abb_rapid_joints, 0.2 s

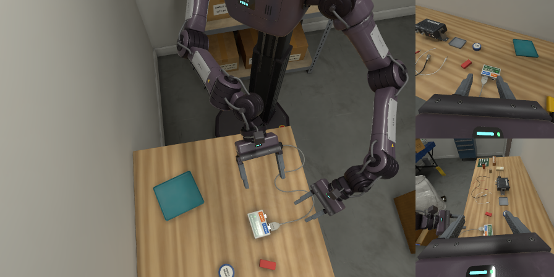R joints 55 -14 -50 67 -36 -51 -125, 595 284 1254, 55 58 -60, 72 -69 0, 94. L joints 3 50 3 72 -53 6 -153, 558 441 1030, 67 -42 -62, -53 -85 0, 54. Torso joints 945. Camera 831 316 2046, -30 -27 -91, -53 85 -7
T_ROB_R: MoveAbsJ [55.1,-14.3,-50.0,67.3,-35.9,-51.0,-125.3], vmax, fine, tool0;
T_ROB_R: g_MoveTo 94.0;
T_ROB_L: MoveAbsJ [2.8,50.4,3.4,71.7,-53.4,5.7,-152.6], vmax, fine, tool0;
T_ROB_L: g_MoveTo 53.9;
Set_torso [945.0];

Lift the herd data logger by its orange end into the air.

T_ROB_R: MoveAbsJ [55.1,-14.6,-49.3,67.2,-36.2,-51.5,-125.7], vmax, fine, tool0;
T_ROB_L: MoveAbsJ [2.4,50.6,4.8,73.1,-54.5,4.9,-151.8], vmax, fine, tool0;
Set_torso [935.6];
